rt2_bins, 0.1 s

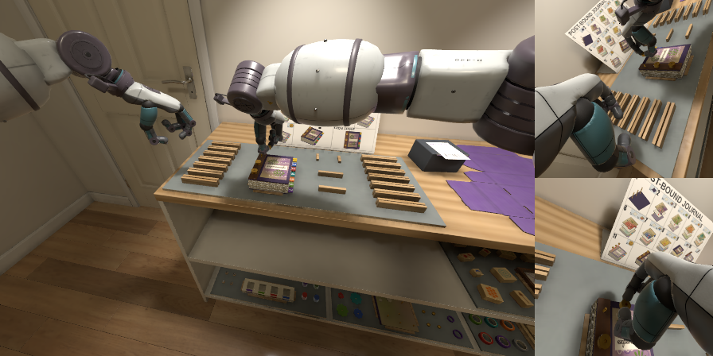R 841 115 86, 3 -2 -100, 93 -37 4, 5, tips 24 39 133, 27 73 136, 9 56 79. L 741 387 141, 0 -1 -100, -76 65 0, 16, tips 24 -32 134, 26 -83 135, 9 -54 93. Base. Camera 266 17 413, 78 15 -61, 18 -98 0

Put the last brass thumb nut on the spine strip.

0 127 130 126 128 128 128 255 128 128 128 128 128 128 128 128 128 128 128 128 128 128 128 221 128 128 128 128 128 128 128 128 128 128 128 128
